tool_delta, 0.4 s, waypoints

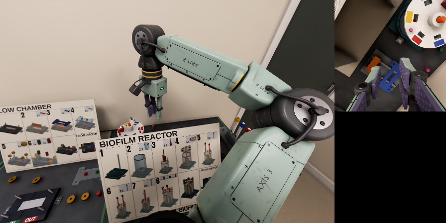R -47 273 359, 0 100 1, -74 -1 68, 26. Base. Camera 543, 0 60 80, 100 0 0

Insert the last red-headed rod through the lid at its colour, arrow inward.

R415415505501500571500 B500500500
